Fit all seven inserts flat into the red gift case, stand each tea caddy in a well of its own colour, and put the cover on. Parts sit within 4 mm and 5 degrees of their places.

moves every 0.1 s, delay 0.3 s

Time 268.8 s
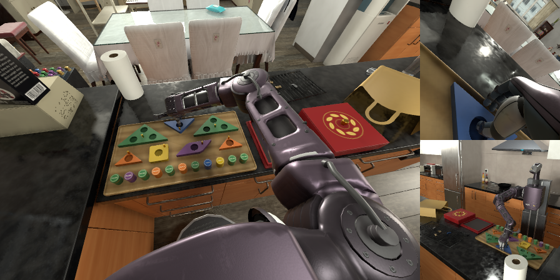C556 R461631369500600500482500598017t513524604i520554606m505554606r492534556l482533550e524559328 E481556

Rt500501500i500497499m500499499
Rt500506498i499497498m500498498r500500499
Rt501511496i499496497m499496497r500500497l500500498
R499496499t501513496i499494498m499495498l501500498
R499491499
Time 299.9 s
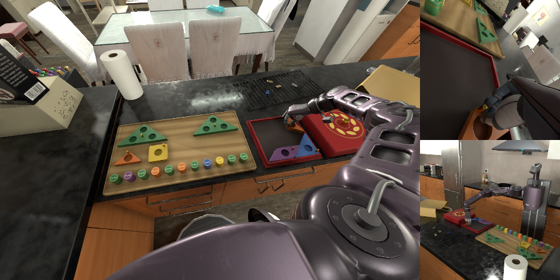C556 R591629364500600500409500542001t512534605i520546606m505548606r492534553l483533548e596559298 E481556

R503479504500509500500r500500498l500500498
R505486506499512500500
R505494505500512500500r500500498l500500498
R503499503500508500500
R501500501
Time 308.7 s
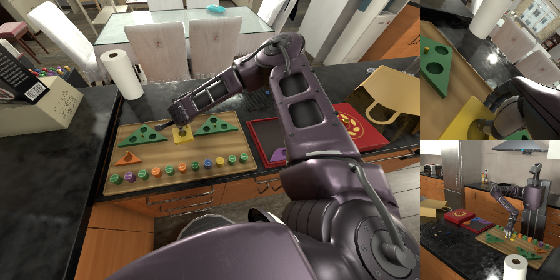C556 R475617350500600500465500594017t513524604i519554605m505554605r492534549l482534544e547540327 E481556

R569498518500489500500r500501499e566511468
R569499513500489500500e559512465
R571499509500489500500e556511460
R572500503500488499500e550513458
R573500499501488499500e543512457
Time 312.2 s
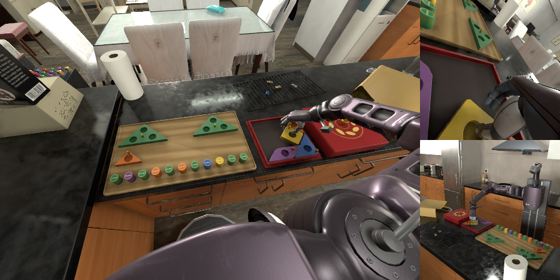C556 R586628352500600500418500558031t513517605i520562605m506561605r492534555l482533550e606554282 E481556

hold
hold
R499500499t500507500i500495500m500495500
R499501499
Rt500506500i500495500m500495500
Rt500505500i500494500m500495500
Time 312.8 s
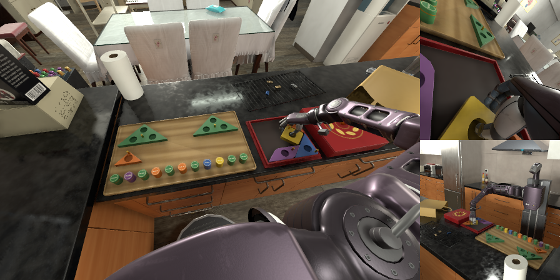C556 R586630352500600500418500558026t513520605i520559605m506559605r492534555l482533550e605554283 E481556

Rt500504500m500495500
Rt500502499i500499499m500499499
Rt501507498i499498499m500498499l501500499
Rt501512497i499496499m499496498r500500498l501500498
R499499500t501513496i499494499m499494498
R500498500i499494498r500500497l501500498
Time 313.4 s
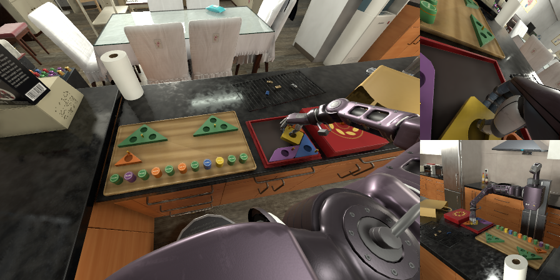C556 R586630352500600500418500558019t513524605i520555605m506555605r492534555l482533550e605554283 E481556

R501498500500499500500i499493498m500493498l501500498
R501498500r500500498
R500499500r500500498l500500498
hold
Rr500500498l500500498
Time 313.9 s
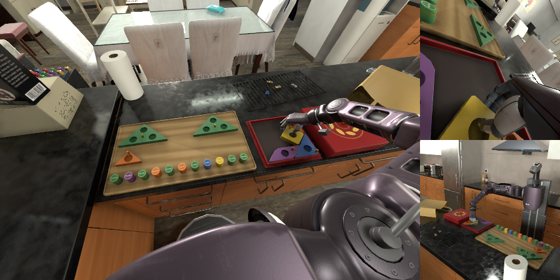C556 R586630352500600500418500557016t513525604i520555605m505555605r492533552l483533547e605554283 E481556

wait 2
R500500499501498500500r500501498l500501499
R500500499502497500500
hold
R499499499
Rr499501499l500501499
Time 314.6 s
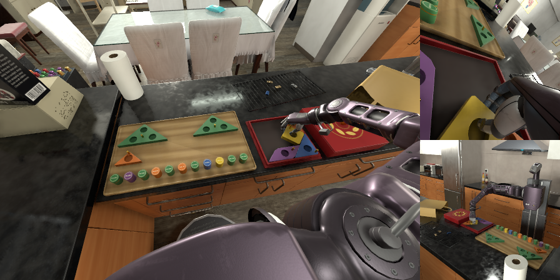C556 R587630353500600501417499556016t513525604i520555605m505554605r492534548l482533544e605555284 E481556

hold
hold
Rt500506499i500497500m500497499
R499500499t501500500i500499500m500499500r501499500l500499501
Rt500498500i500502500m500502500
R499499499t500496500i500504500m500504500
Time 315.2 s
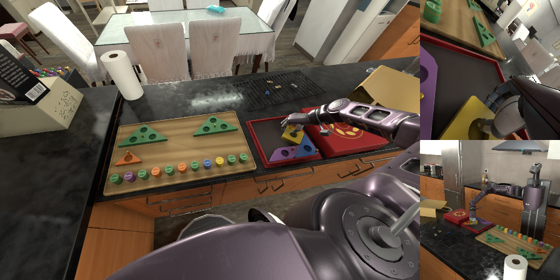C556 R587630352500600502416499555017t513525604i520555605m505554605r491535547l482535543e605555283 E481556

R499495499t500490500i500511500m500511500r500500502l500500501
R499489500t500490500i500509500r499501504l501499503
R499481500t500493500r499500504l500499502
R497476500l501498503
R490478501r500500502l500500504
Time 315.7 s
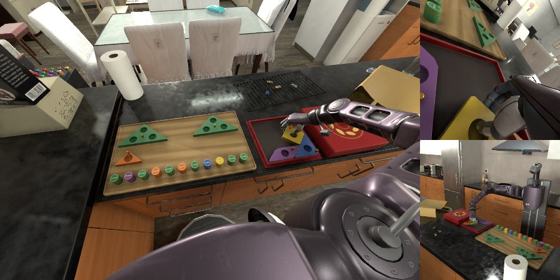C556 R587630352500600502417499555032t513517605i520562606m505562606r492534548l482534544e606554282 E481556

R480484502r500500502
R463490506
R449494508r500500502
R435496510
R426497510r500500502
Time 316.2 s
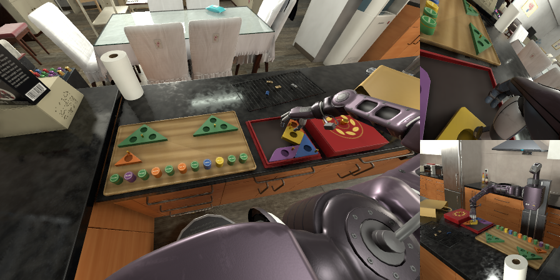C556 R582621353500600502417499555040t513513605i520566606m505566606r492534553l482533549e606553281 E481556

R422497510
R420497508
R422497506500501500500
R422497504
R423497501
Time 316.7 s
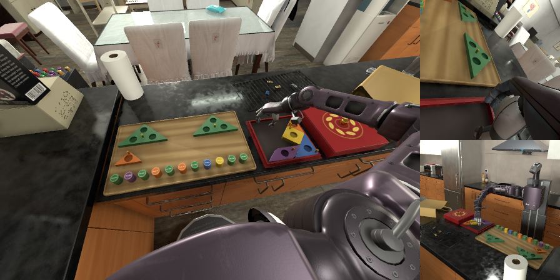C556 R547619358500600502416499555040t513513605i520566606m505566606r492534555l482533550e600553293 E481556

R424498498
R424498495500501501500
R424499492
R425499489
R426499486e444488532
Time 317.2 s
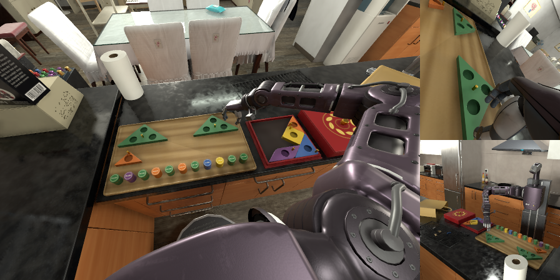C556 R514619359501600501417500555040t513513605i520566606m505566606r492534555l482533550e583553312 E481556

R428500483e441487528
R427499480500501500500
R428501476
R428500473
R429502471e435509507
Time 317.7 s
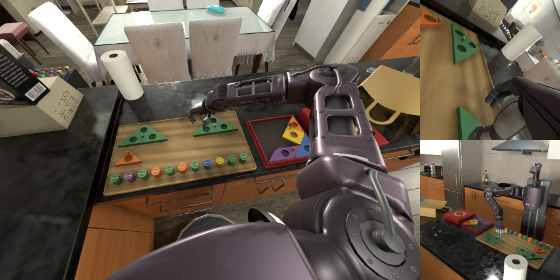C556 R479618353500600501417499556040t513513605i520566606m505566606r492534555l482533550e557551326 E481556

R429502468
R429502466
R430502464
R434502465e434508485
R439502466500501500500e440506481
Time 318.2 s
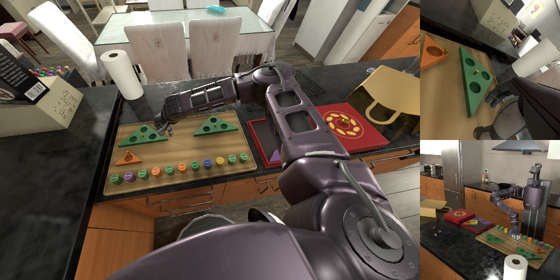C556 R446619340500600501418500557040t513513605i520566606m505566606r492534555l482533550e527556328 E481556

R450503471e450510480
R460504477e464518481
R474504485500500501500e478518486
R484503490e486515490
R493501495
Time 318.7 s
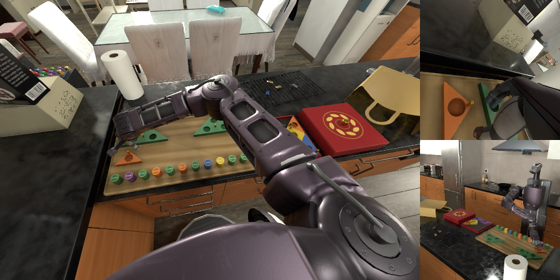C556 R418621325501600500418501557040t513513605i520566606m505566606r492534555l482533550e501561320 E481556

hold
hold
hold
hold
hold
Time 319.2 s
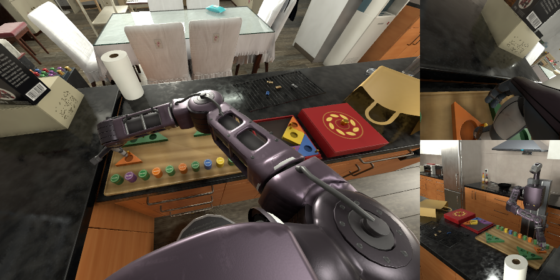C556 R412622322500600500418500557040t513513605i520566606m505566606r492534555l482533550e497565317 E481556

R500500500
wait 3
R501507498t500505500i500494500m500494500e502509499
R501514498500499500500e503518497
R501520498t500505500i500494500m500494500e502527494
R500519499t500505500i500494500m500494500e502526493
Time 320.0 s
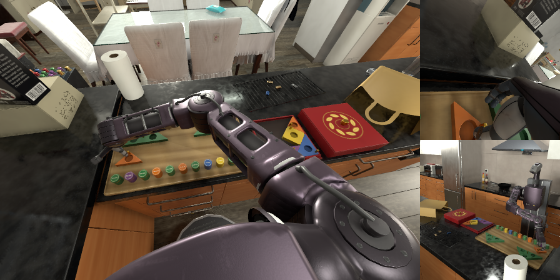C556 R412622322500600500418500557040t513513605i520565606m505566606r492534555l482533550e497566317 E481556

R500516499t500505500i500494500m500494500e501522493
R500511499t500505500i500494500m500494500e501515495
Rt500505500i500494500m500494500e501509497
R500502499t500505500i500494500m500494500
Rt500506500i500493500m500494500
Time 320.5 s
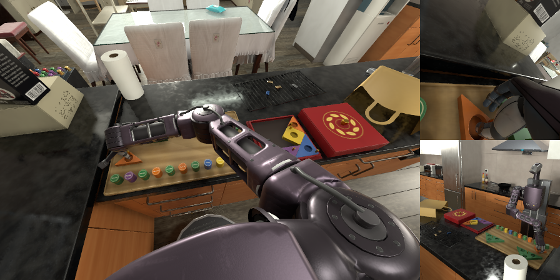C556 R412630322500600500418500557022t513521605i520555606m505555606r492534555l482533550e498577315 E481556

Rt500506499i500493499m500493499
Rt500506499i500493499m500493499
Rt500505500
Rt500502499i499499499m500499499
Rt500507497i499498498m500498498r500500499l501500499
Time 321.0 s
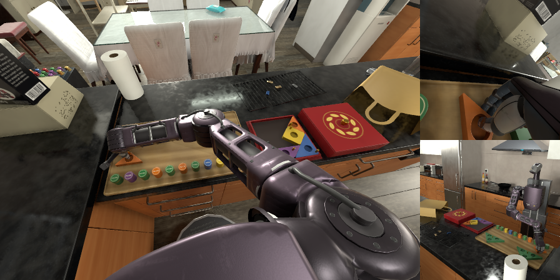C556 R412631322500600500418500557003t513529604i520545605m505545606r492534555l482533550e498578314 E481556

Rt501512496i498496498m499496497r500500497l501500498
Ri499495498
R500496499i499494498m499495498l500500498
R500492499r500500498l500500498
R500483499r500500498
